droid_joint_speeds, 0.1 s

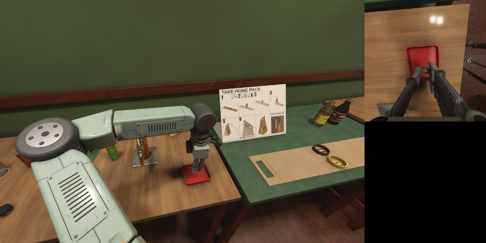R joints -41 106 84 126 74 85 10, 573 -156 872, 1 0 -100, -99 10 -1, 17. Torso joints 618. Base. Camera 241 -19 1362, 78 -18 -60, -22 -98 0

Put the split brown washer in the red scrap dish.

[0.03, -0.08, 0.19, 0.01, 0.17, -0.10, -0.01, 0.90, 0.000, 0.000, 0.000, 0.00]
